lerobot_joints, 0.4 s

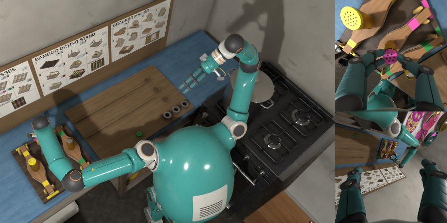R joints 168 53 -50 80 -37 92 154, 182 37 636, 0 67 -75, -64 58 51, 126, tips 0 -75 146, 12 74 147, -12 74 147. L joints 122 129 -100 96 -77 91 -36, 317 618 152, -1 -1 -100, 89 -46 -1, 25, tips 0 21 145, 12 -21 146, -12 -21 146. Torso joints 401. Base. Camera -459 524 1600, 46 -31 -83, -37 -92 13
{"right_j1.pos": 168.3, "right_j2.pos": 53.0, "right_j3.pos": -50.4, "right_j4.pos": 80.0, "right_j5.pos": -36.6, "right_j6.pos": 92.3, "right_j7.pos": 154.2, "right_grip.pos": 100, "right_thumb_x.pos": 0.0, "right_thumb_y.pos": -74.9, "right_thumb_z.pos": 145.6, "right_index_x.pos": 11.5, "right_index_y.pos": 73.7, "right_index_z.pos": 146.7, "right_middle_x.pos": -11.5, "right_middle_y.pos": 73.7, "right_middle_z.pos": 146.7, "left_j1.pos": 121.8, "left_j2.pos": 128.7, "left_j3.pos": -100.0, "left_j4.pos": 95.7, "left_j5.pos": -77.4, "left_j6.pos": 91.2, "left_j7.pos": -36.3, "left_grip.pos": 20, "left_thumb_x.pos": 0.0, "left_thumb_y.pos": 21.4, "left_thumb_z.pos": 145.1, "left_index_x.pos": 11.5, "left_index_y.pos": -21.0, "left_index_z.pos": 146.4, "left_middle_x.pos": -11.5, "left_middle_y.pos": -21.3, "left_middle_z.pos": 146.5, "t1.pos": 401.0, "forward.pos": 0.0, "left.pos": 0.0, "turn_left.pos": 0.0}

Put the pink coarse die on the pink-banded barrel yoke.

{"right_j1.pos": 168.3, "right_j2.pos": 53.0, "right_j3.pos": -50.4, "right_j4.pos": 80.0, "right_j5.pos": -36.6, "right_j6.pos": 92.3, "right_j7.pos": 154.1, "right_grip.pos": 100, "right_thumb_x.pos": 0.0, "right_thumb_y.pos": -74.9, "right_thumb_z.pos": 145.6, "right_index_x.pos": 11.5, "right_index_y.pos": 73.6, "right_index_z.pos": 146.8, "right_middle_x.pos": -11.5, "right_middle_y.pos": 73.6, "right_middle_z.pos": 146.8, "left_j1.pos": 121.3, "left_j2.pos": 128.6, "left_j3.pos": -101.0, "left_j4.pos": 95.5, "left_j5.pos": -76.9, "left_j6.pos": 89.8, "left_j7.pos": -36.7, "left_grip.pos": 8, "left_thumb_x.pos": 0.0, "left_thumb_y.pos": 9.4, "left_thumb_z.pos": 140.9, "left_index_x.pos": 11.5, "left_index_y.pos": -11.8, "left_index_z.pos": 143.8, "left_middle_x.pos": -11.5, "left_middle_y.pos": -11.4, "left_middle_z.pos": 143.5, "t1.pos": 401.0, "forward.pos": 0.0, "left.pos": 0.0, "turn_left.pos": 0.0}
